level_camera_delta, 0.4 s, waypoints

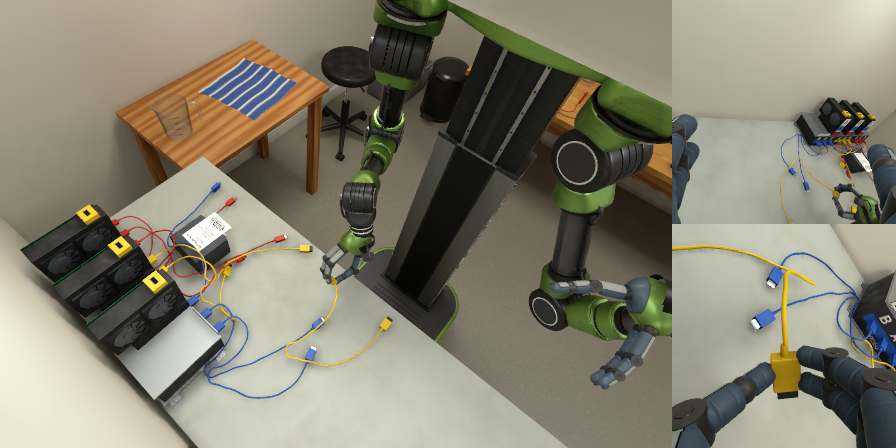R 65 966 474, -47 67 -57, -79 -61 -8, 15, tips 0 -15 144, 12 18 146, -12 17 146. L 428 588 209, -91 29 -29, -38 -34 86, 126, tips 0 75 145, 12 -74 147, -12 -74 147. Base. Camera 1934, 6 83 55, 100 -7 0

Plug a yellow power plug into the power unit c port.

R388481571526444566485t500530483i500473487m500471486 L500500501 B500500500
